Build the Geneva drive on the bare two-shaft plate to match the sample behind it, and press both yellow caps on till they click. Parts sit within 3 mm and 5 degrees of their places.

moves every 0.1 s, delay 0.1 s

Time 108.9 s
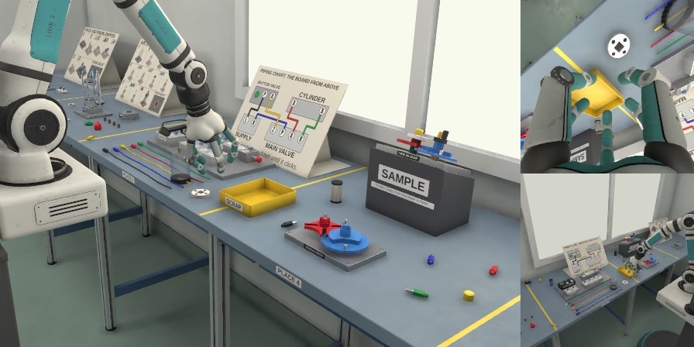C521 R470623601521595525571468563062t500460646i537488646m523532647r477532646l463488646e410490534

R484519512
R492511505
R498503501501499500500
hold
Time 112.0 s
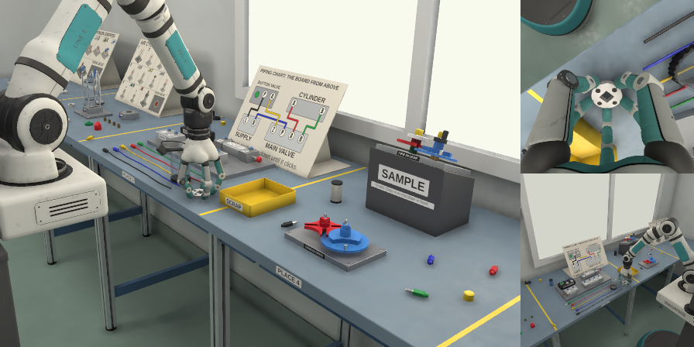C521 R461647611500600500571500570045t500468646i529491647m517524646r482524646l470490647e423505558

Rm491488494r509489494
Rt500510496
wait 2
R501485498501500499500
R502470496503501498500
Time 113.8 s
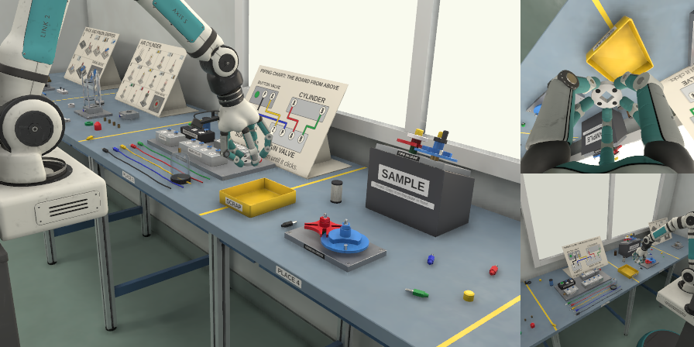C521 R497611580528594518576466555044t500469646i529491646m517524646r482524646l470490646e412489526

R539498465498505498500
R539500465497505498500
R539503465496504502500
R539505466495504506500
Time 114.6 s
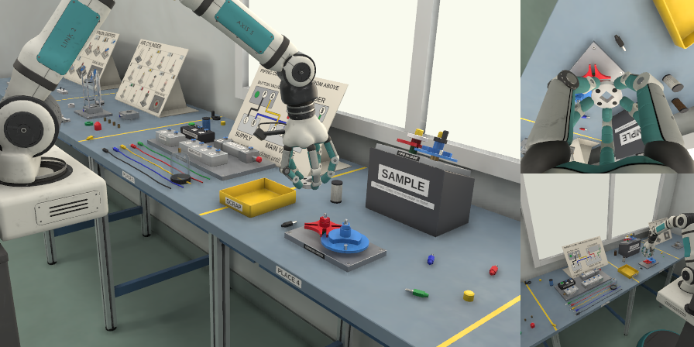C521 R532616550514599504586486548044t500469646i529491646m517524646r482524646l470490646e437499525

R518527483497503511500
R509526492498502507500
R502521498499501503500
R499515499
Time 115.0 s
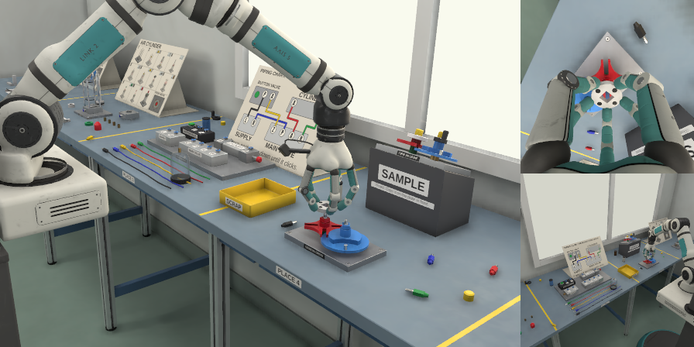C521 R539628544499600500589501545044t500469646i529491646m517524646r482524646l470490646e453512526

R499507500i485504494m492488494r510489494l514504494
hold
hold
hold
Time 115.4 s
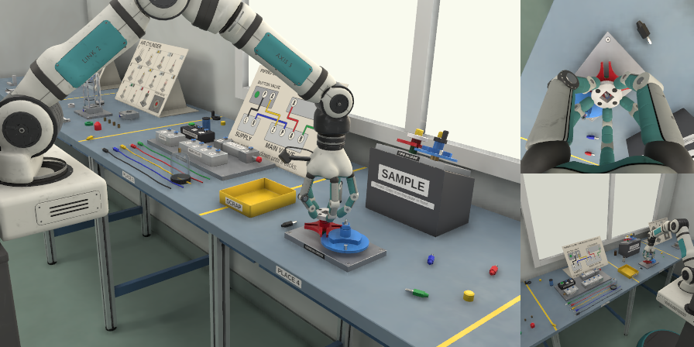C521 R539631544499600500589501545044t500469646i529490646m517524646r483524646l471490646e455514526

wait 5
R499500499
R500502500500501500500
R499503500
R497501501
R496500500
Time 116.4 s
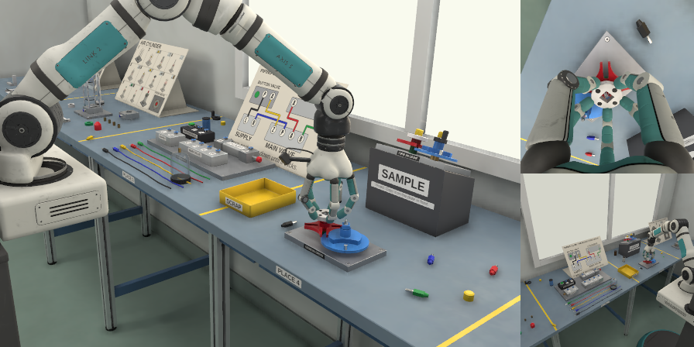C521 R539632544499600500590501544044t500469646i529490646m517524646r483524646l471490646e455514526

R496500499
R498500498
R501500498
R502499499i485505493l515503494
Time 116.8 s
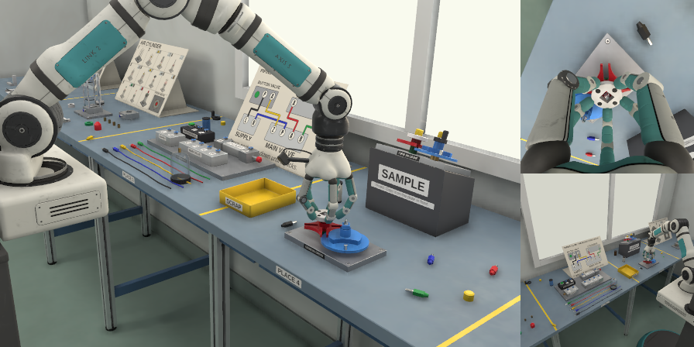C521 R538632544499600500590501544044t500469646i529490646m517524646r483524646l471491646e455514526

R500499500
R498500501
R498502500
R499503500
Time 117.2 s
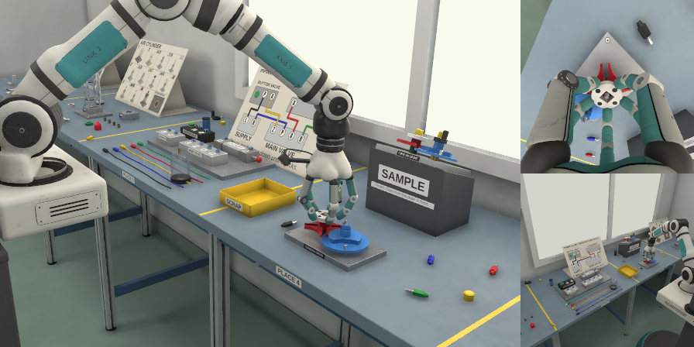C521 R539632544499600500590501544044t500469646i529491646m517524646r483524646l471490646e455514526

R499504499
R500503499
hold
R499500500
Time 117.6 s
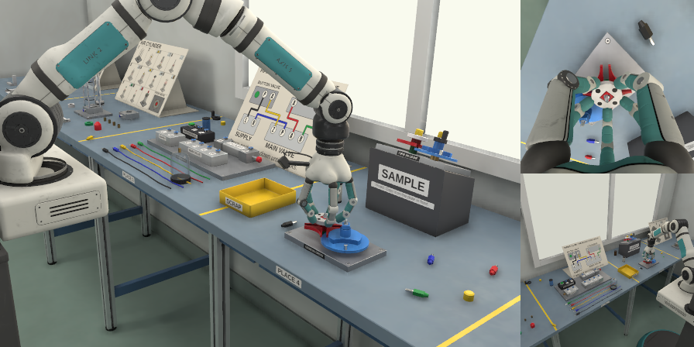C521 R539634544499600500590501544044t500469646i529491646m517524646r483524646l471490646e456515526

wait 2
R499499500t500509497i487504495m492490496r507490496l512503495
Rt500504499i495502498m497496498r503496498l505501498
Rt500499500i501500500m501500500r501500500l500500501
R499498499r500501500l499500500
Rt500499500m501500500
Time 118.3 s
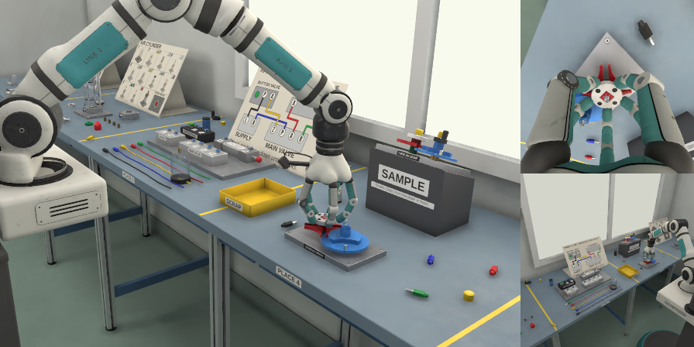C521 R539634544499600500590501544047t500467646i530490647m518525647r482525646l469490647e456515526

Ri500500499m500501500r499501500
Rt500498500i502499500m501502500r499502500l498499500
Rt500495500i506498500m503505500r496505500l495498500
Rt500495500
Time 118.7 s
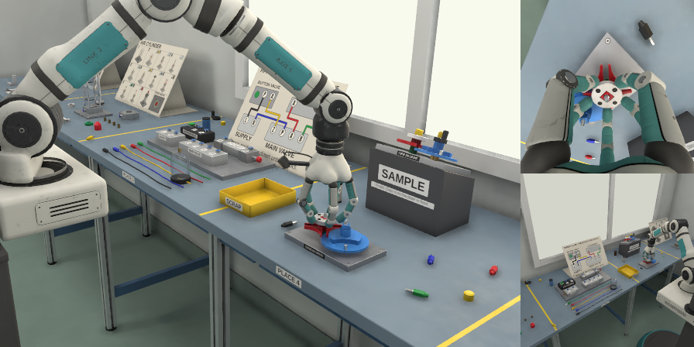C521 R539634544499600500590501544050t500466646i532490646m519526647r481527647l468489646e456515526

Rt500497500i504499500l497499500
R499497500
R499484500500500499500m501501500
R497470503500499497500
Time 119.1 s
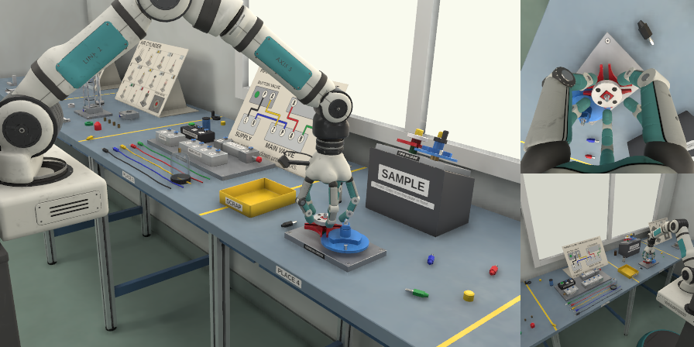C521 R538633544499600500590501544059t500462646i536488646m522530647r478531647l464488646e456515526

R489467515502495492500
R481471529503491487500
R475478539504490485500
R473485542505490485500
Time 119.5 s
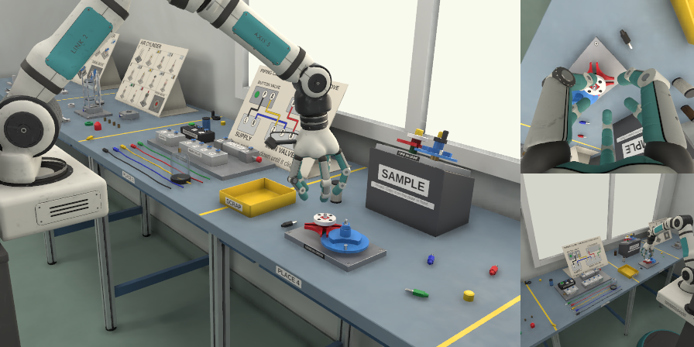C521 R533620553514599504584486552060t500462646i536488646m522530647r478531647l464488646e444505527

R472490543505490486500
R472491544505489488500
R472492545503489493500
R472493546501489497500
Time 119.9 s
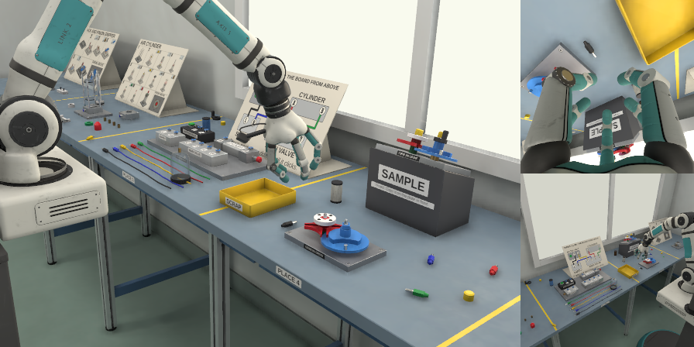C521 R522616573531594514571467563060t500462646i536488646m522531647r478531647l464488646e429496529

R472494547501489500500
R472495546501489501500
R472495546501488500500
R472496547500488500500
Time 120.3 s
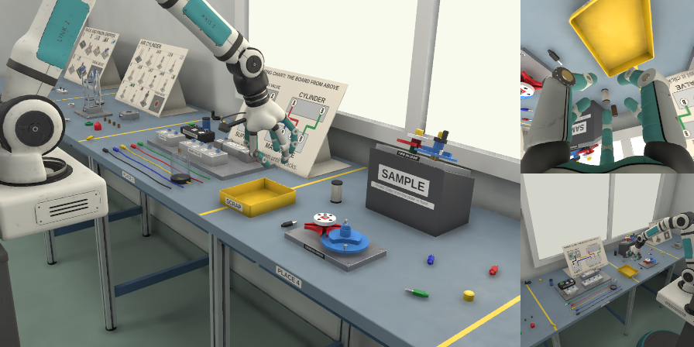C521 R509614594529594520559466574060t500462646i536488646m522531647r478531647l464488646e424494534

R472496547500489500500
R472497547501489500500
R472498546501489500500
R473498546501489500500
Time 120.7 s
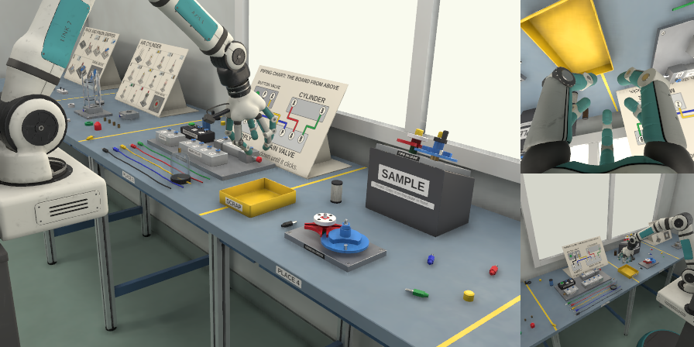C521 R497613615526593524545466583060t500462646i536488646m522531647r478531647l464488646e421495541

R473497546501489500500
R472498546501489501500
R472498546502488501500
R472498546502488500500
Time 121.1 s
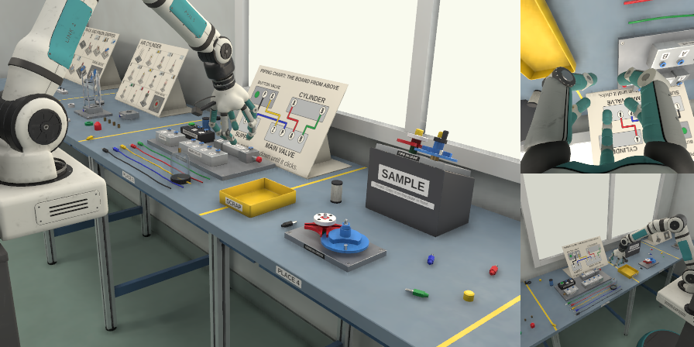C521 R484612636521593529531466589060t500462646i536488646m522531647r478531647l464488646e419498549

R474498544501489499500
R475499541501490499500
R480499533500492499500
R485498524500495498500
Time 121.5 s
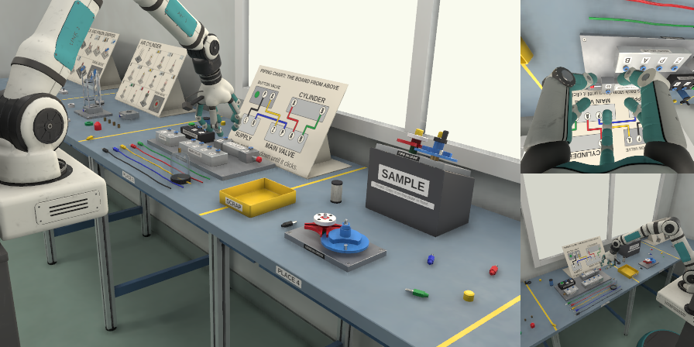C521 R473612656518593532516465592060t500462646i536488646m522531647r478531647l464488646e418502558

R492498512501497499500
hold
hold
R500499499500500500500
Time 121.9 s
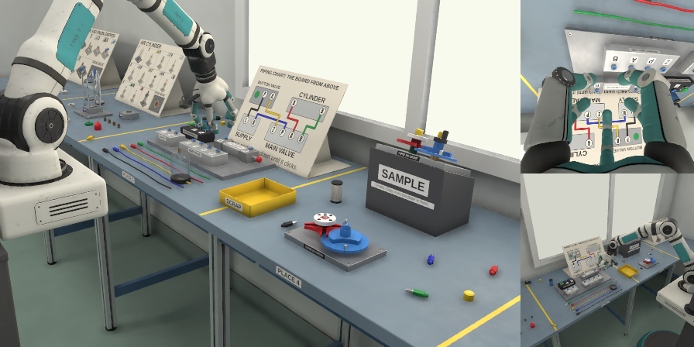C521 R470612661518593533512465593060t500462646i536488646m522531647r478531647l464488646e417504561

R500499499
hold
B502504500
B505510500
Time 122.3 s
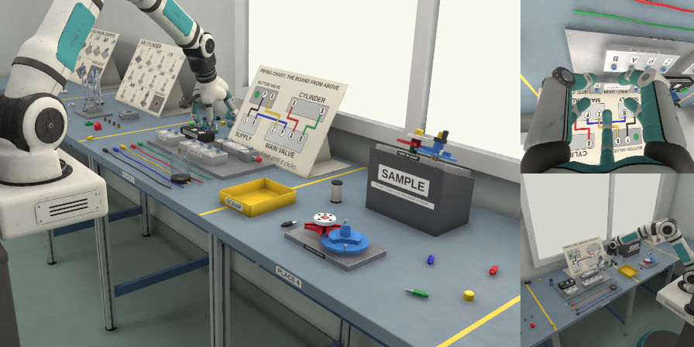C521 R470612661518593533512465593060t500462646i536488646m522531647r478531647l464488646e417504561

B508517500
B512523500
B515530500
B518536500
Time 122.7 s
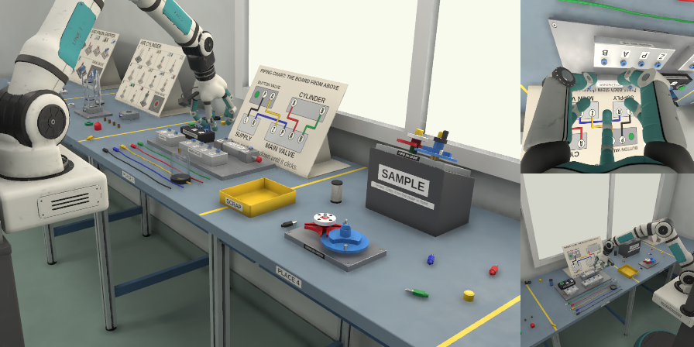C521 R468612670518593533512465593060t500462646i536488646m522531647r478531647l464488646e415504569

B520542500
B523547501
B526551501
B528555500
